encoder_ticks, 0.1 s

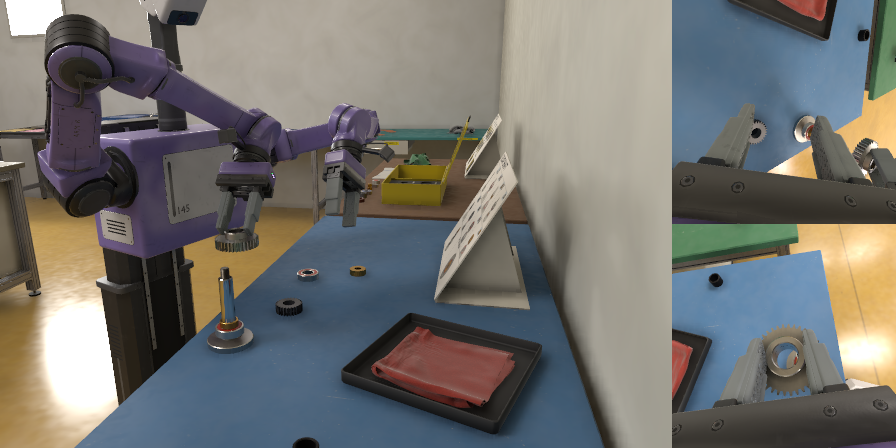R joints 146 18 61 124 -25 -125 14, 378 -152 220, 28 -65 -70, -92 -40 0, 38. L joints 105 57 89 123 -57 -70 -90, 455 65 200, 23 -54 -81, -1 -83 55, 58. Torso joints 707. Base. Camera 1025 -782 466, -55 79 -27, 83 56 -2
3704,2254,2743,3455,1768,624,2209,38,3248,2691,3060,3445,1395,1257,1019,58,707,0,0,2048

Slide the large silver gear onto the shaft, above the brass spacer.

3705,2168,2774,3465,1803,675,2259,28,3248,2692,3060,3446,1394,1258,1020,58,707,0,0,2048
